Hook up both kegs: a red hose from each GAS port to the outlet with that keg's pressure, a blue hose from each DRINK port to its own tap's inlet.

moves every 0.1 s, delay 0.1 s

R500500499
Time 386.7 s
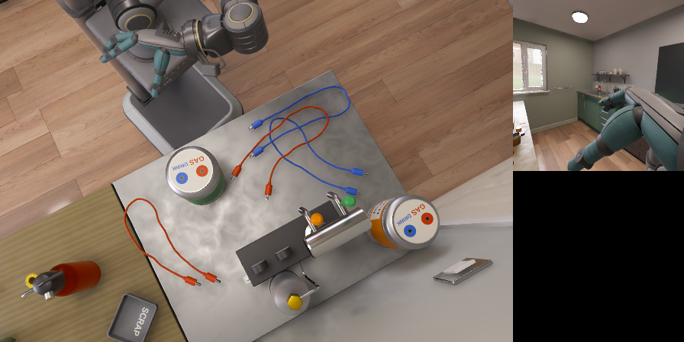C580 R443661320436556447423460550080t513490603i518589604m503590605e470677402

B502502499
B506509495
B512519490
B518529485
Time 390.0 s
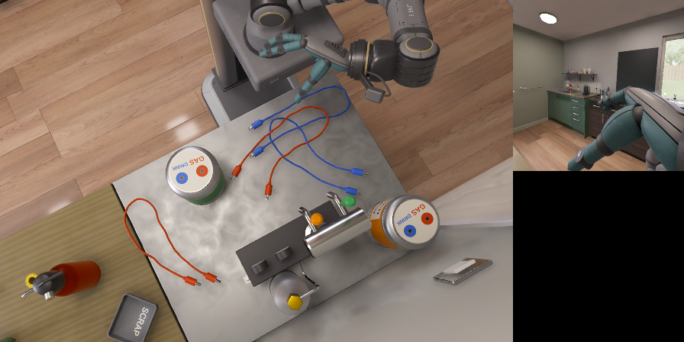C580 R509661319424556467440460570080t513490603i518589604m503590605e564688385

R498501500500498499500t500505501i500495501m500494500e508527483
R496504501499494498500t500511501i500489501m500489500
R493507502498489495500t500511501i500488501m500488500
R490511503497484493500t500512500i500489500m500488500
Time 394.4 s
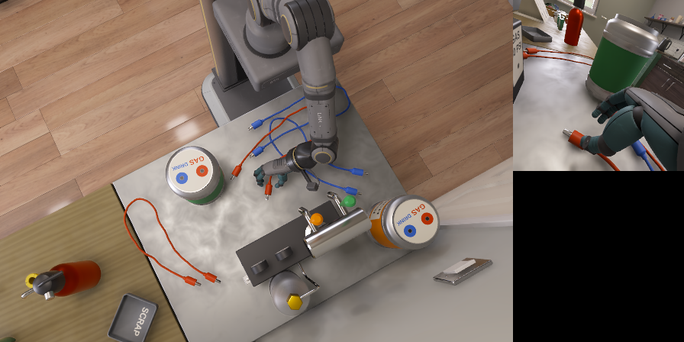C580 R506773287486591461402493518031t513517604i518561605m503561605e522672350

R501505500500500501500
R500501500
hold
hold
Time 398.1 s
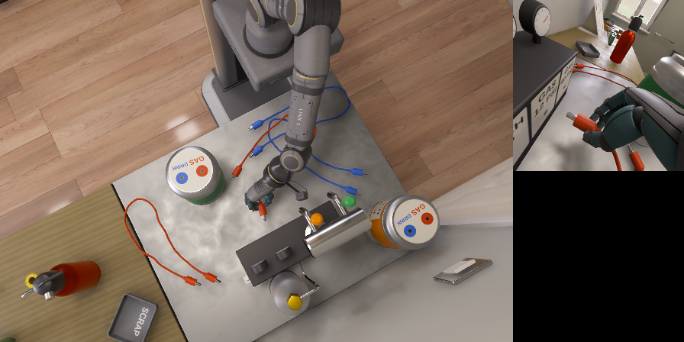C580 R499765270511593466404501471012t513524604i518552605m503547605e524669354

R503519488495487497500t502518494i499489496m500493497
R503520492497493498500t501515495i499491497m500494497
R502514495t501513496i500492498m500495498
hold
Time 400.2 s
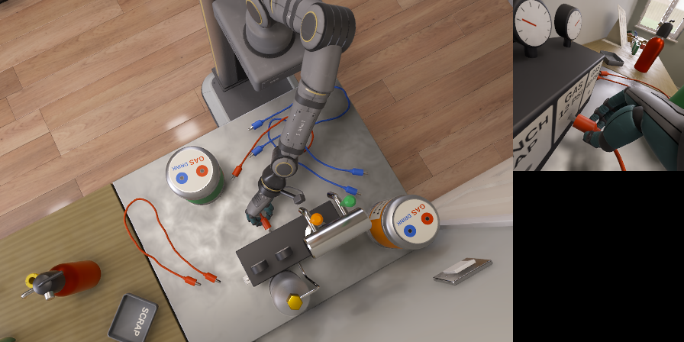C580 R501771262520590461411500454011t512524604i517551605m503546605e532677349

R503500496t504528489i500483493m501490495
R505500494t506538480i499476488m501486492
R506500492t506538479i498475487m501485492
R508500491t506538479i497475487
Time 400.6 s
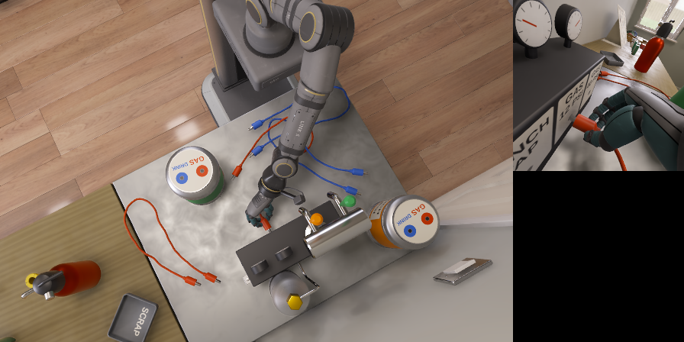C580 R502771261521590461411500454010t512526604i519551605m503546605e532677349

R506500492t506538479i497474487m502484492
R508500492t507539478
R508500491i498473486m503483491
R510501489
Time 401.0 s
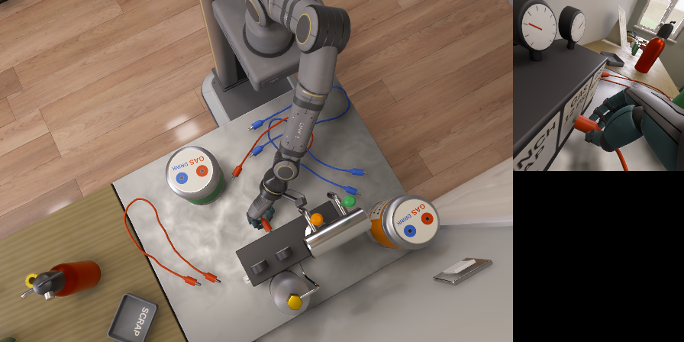C580 R502770260520590461411500455010t510526604i518550605m503547606e530677348

hold
hold
hold
R511500490
R512500490
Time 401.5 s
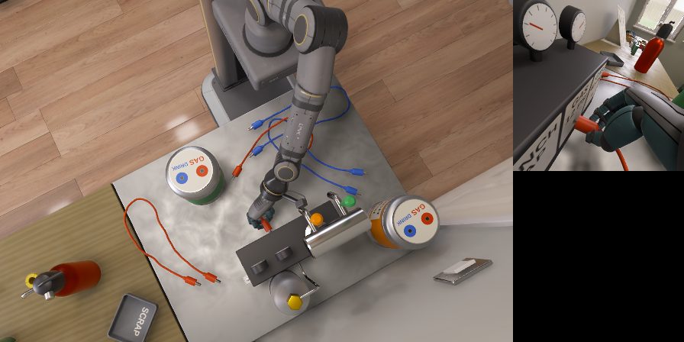C580 R502770260519590461410500456010t509526604i518550605m503547606e529677348

R513500489
R514501489499498499500
hold
R514501489
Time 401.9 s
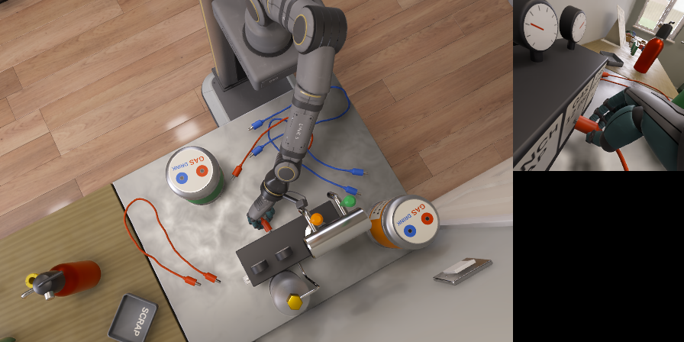C580 R502770260519590461410500456010t508526604i518550605m502547606e529677348

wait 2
R515501489
R516501489
R517501489
hold
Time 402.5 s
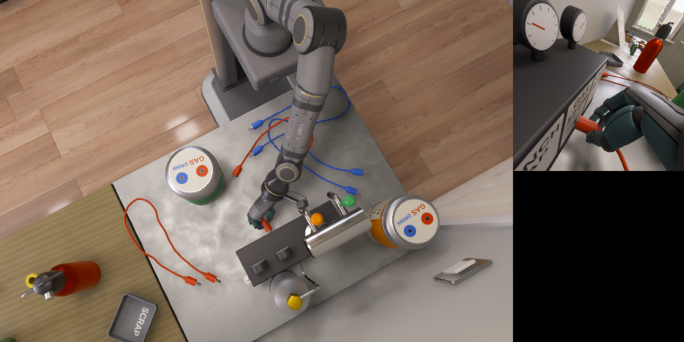C580 R502770260518590461410499457010t508526604i518550605m502547606e529677347

R516501490
hold
hold
R510501495t507534483i499476489m502485492
R506501499t506529488i499480492m502487494
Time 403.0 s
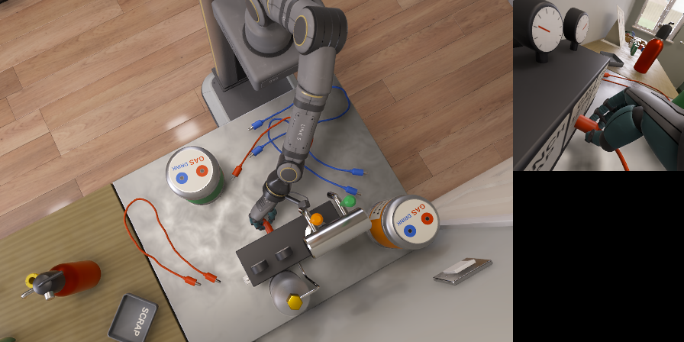C580 R503770259518590461410499456010t510526604i518551605m502547606e529677347

R503501502t505525491i499482494m502488495
R501501504t503518494i500487495m501491496
R501500502t499506498i500495498m499496498
R502501501t498500499i501500499m499500499
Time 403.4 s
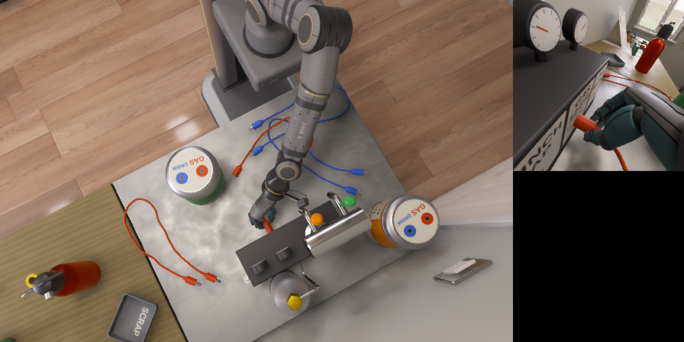C580 R503770260520590461411500455011t512526605i517552606m503547607e531677349

Rt498499499i500500499m499501499
Rt498498500i500501500m499501500
Rt499498500i500501500m499502500
Rt500495500i500504500m500506499
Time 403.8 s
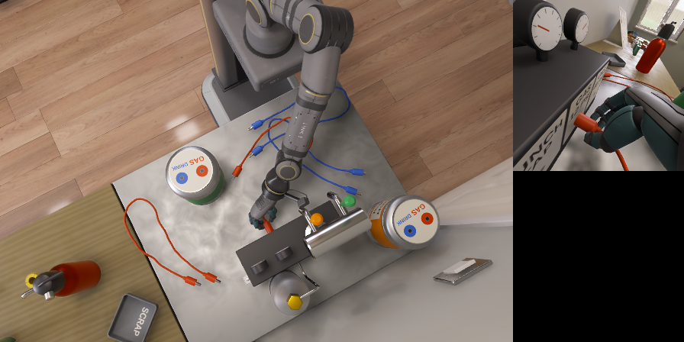C580 R503770260520590461411500454015t510524604i517555606m502549607e531677349

R500500500t501493500i500508499m500513498
Rt502496500i500508499m501510499
Ri500503500m501506500
Rt501499500i500499500
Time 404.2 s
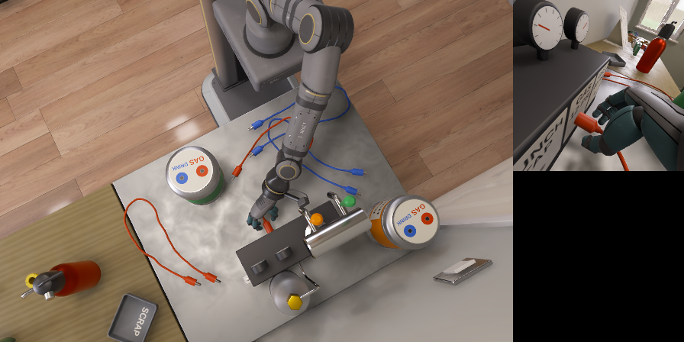C580 R504771260520590461411500454030t511519604i517562605m502560605e531677349

R499492501i500498500m501501500
R498480503
R503467509502500501500
R512458516504501504500
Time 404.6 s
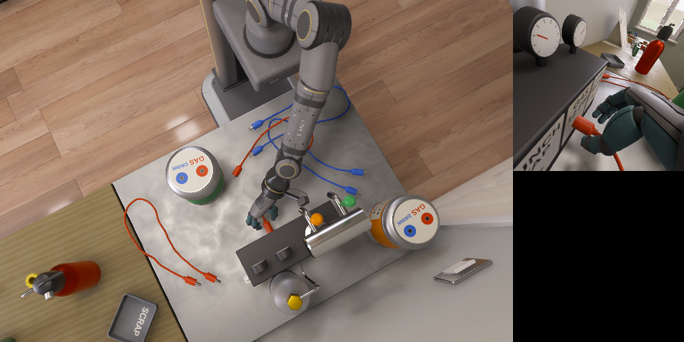C580 R503767261520590461411500454030t512518604i517561605m503561605e530675350

R526458522507500507500
R540463525508497509500t501500500
R550471527507494509500
R556477528505491509500
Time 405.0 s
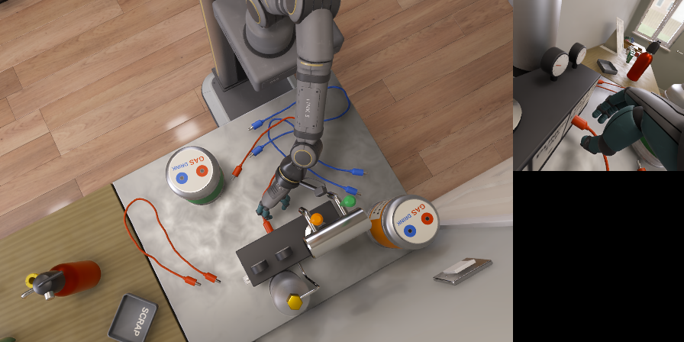C580 R510755267515593466411497454031t512518604i517561605m503562605e524666359

R559482528503488509500
R560487528501485509500
R560493527499483508500
R561499526499481507500
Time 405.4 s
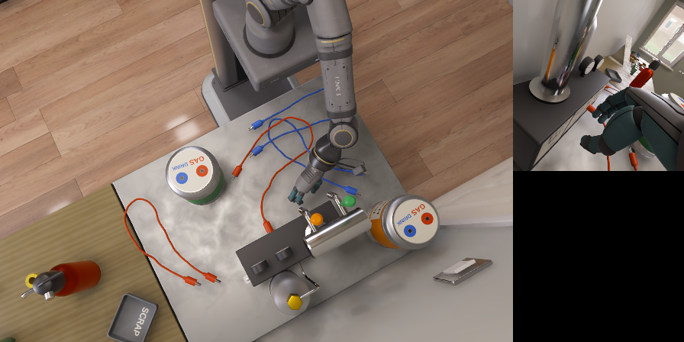C580 R531748277508596472420489441031t513518604i517561605m503562605e526662368

R559509522499479505500
R557520517500478504500
R550532510501477501500e517510493
R542540504504478499500
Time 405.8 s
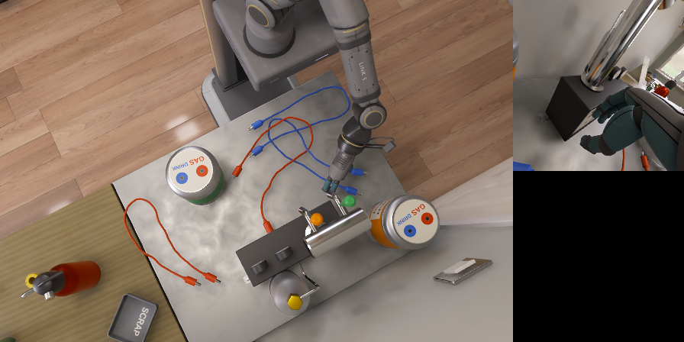C580 R551751284508596473437484424031t513518604i517561605m503562605e530662372

R531544499506479496500
R522545496507480494500
R513543496506484494500
R506540497505490496500
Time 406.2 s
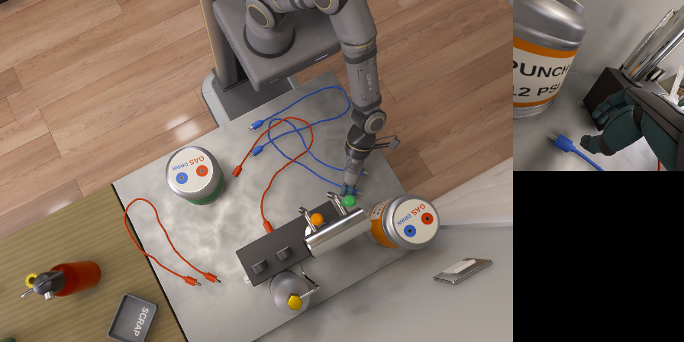C580 R562766285518597481457491410031t513518604i517561605m503562605e536667366

R502530499
R500517500501499499500
hold
hold
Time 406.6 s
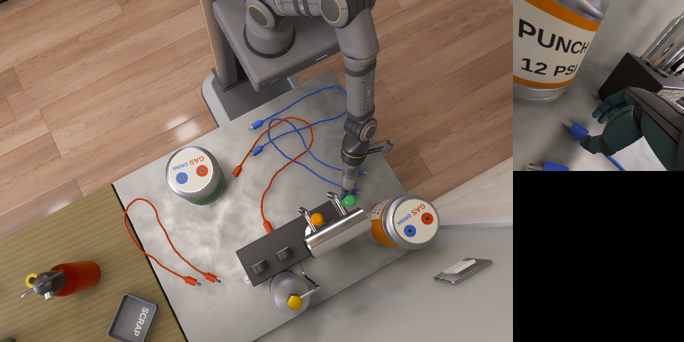C580 R564775284521597486462495408031t513518604i517561605m503562605e541672363

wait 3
R499499499
R499499498
hold
hold
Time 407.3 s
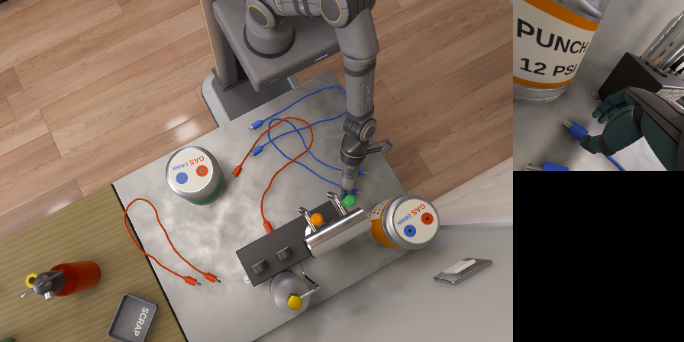C580 R563775284522597486462495408031t513518604i517561605m503562605e541672363

hold
R499506500
R499512500
R500517500
R500518499501500501500t500502500i501498500m500497500
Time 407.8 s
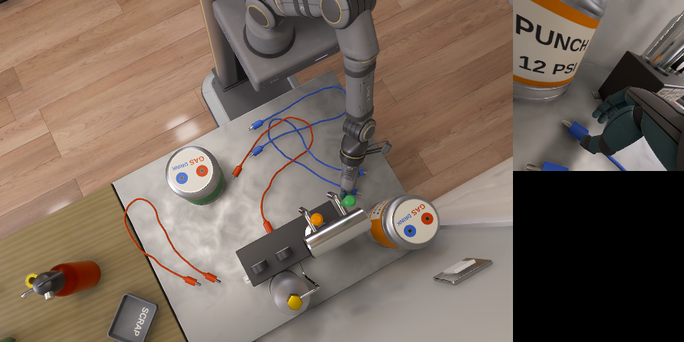C580 R563776284522597486462495408031t513518604i517561605m503562605e542673362

R500516500t500504500i501496500m500495500
R500513500i500496500m500495500
R500508500t500504500i500496500m500495500
R500505500t500503500i500496500m500495500
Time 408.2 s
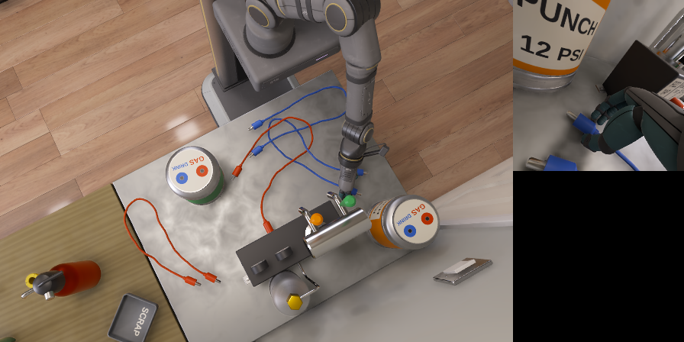C580 R563782284521597486462495408024t513521604i518558605m503557605e544676360

Rt500503500i500496500m500495500
Rt500503500i500495500m500495500
Rt500503500i500495500m500495500
Rt500498500i500501500m500495500
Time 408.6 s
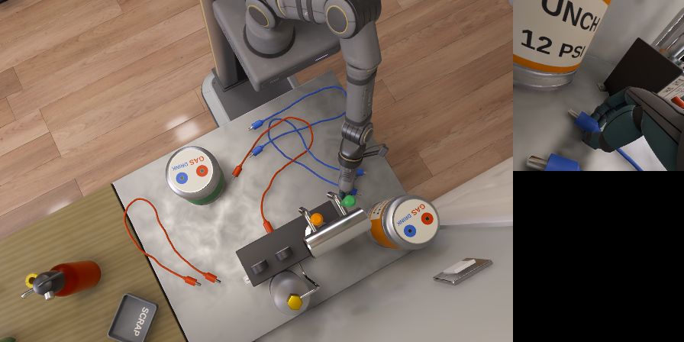C580 R563783284521597486462495408017t513523604i518554605m504552605e545677360

Rm500495500
Rm500495500
Rm500495500
Rt500507499i500495499m500499499
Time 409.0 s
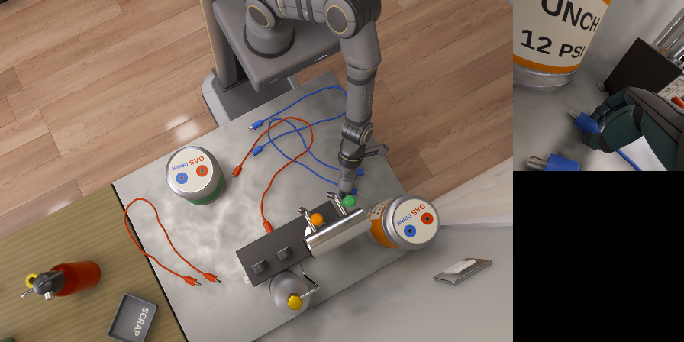C580 R563783284520597486462495408016t513521604i518554605m504547605e545677360

Rt501515496i499491497m500499498
Rt501520494i499488496m500497497
Rt501517495
Rm500495498
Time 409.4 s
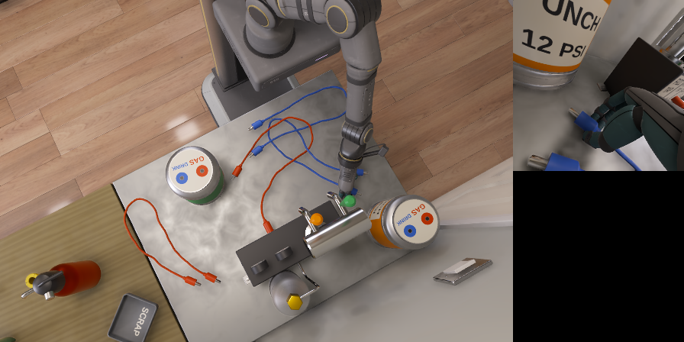C580 R563784284521597486462495408012t513525604i517552605m503547604e545677360

R499493500
R499481500
R496469501498504501500t501513496i500491497m501496498
R491463505497510504500t500510497i500493498m501497499
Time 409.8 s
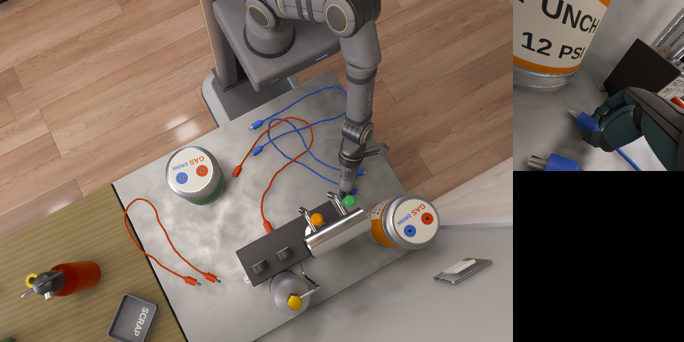C580 R563782284521597486462495408012t513525604i517552605m503547604e544676360

R482464510497517507500
R473467514499521508500t500512497i500492498
R463472514501523507500t501513496i500491497m500495498
R453477511502524505500t501515495i499490496
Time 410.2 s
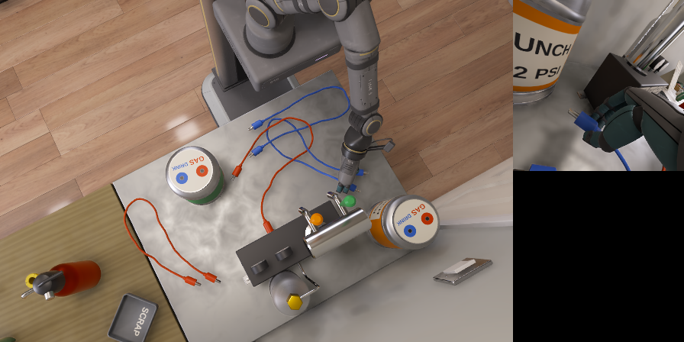C580 R560771286514597481451490413012t513525604i518552605m504547605e539669365

R445482503503523502500t502516495i499490496m500494497
R438487493503523500500
R435492483503521498500t501513496i500492497m500496498
R434498476502519496500t501510497i500493498
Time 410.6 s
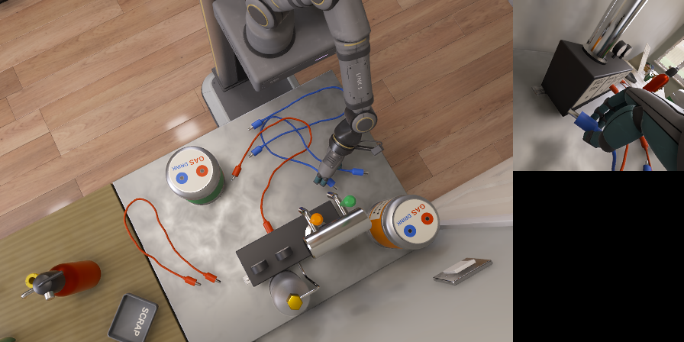C580 R542763289504598481429490431012t513525604i518552605m504547605e532664367

R439504469500515494500
R446510463498512492500t501511497
R460517464497508492500m500497499
R476524472497504494500t501513496i499492497m500496498
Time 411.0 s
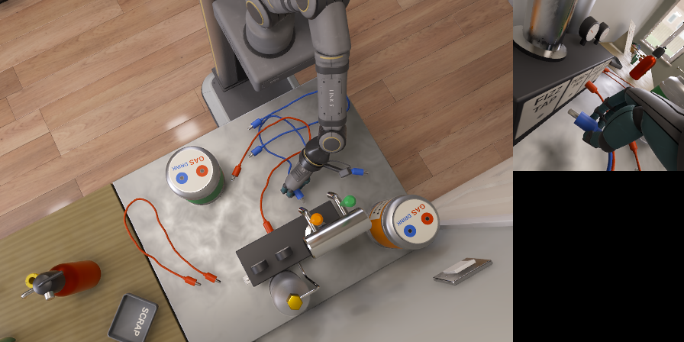C580 R521764280507598481416495446012t513524604i518552605m503547605e528666361

R489524484t502514496i499491497
R497517493499500498500t502516495i499489496m501495497
R499507498499500499500t501513496i499491497m501496498
Rt501511497i500493498m500497499
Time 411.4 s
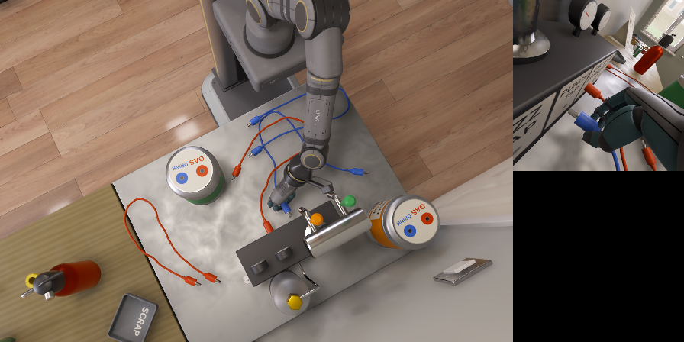C580 R515771273511597479414499449012t513525604i518552605m503547604e529671354

Rm500497499
hold
hold
R501499499499502500500
